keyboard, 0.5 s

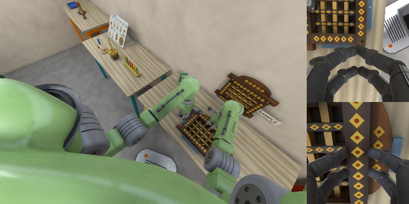R 413 783 260, -3 100 0, 77 2 64, 28, tips 18 -22 146, 18 22 146, -18 22 146, -18 -22 146. L 196 639 259, 15 97 -18, -77 0 -64, 0, tips 18 6 146, 18 -7 146, -18 -6 146, -18 7 145. Base. Camera 833, 0 87 49, 100 0 0

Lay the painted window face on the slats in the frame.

R> f8 x15
